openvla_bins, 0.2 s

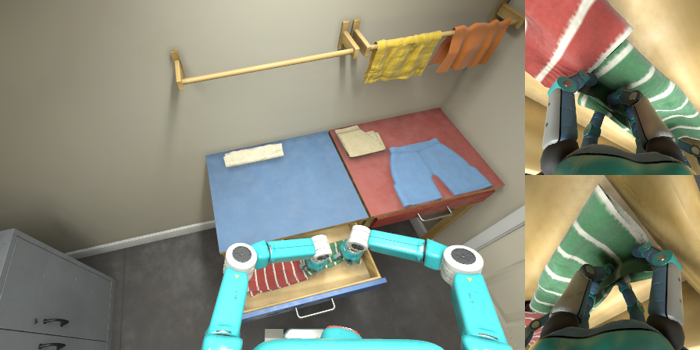R 344 336 1150, 3 55 83, 22 81 -55, 1, tips 0 -5 122, 43 0 123, 0 9 120, -37 0 124. L 208 368 1137, 5 56 83, -23 -80 56, 0, tips 0 -1 116, 36 0 123, 0 -11 127, -37 0 123. Base. Camera 1868, -5 -56 -83

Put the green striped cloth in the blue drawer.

128 128 128 128 128 128 0 128 128 128 128 128 128 128 128 128 128 128 128 128 128 128 128 128 128 19 128 131 129 128 128 128 128 121 130 128 128 128 128 128 128
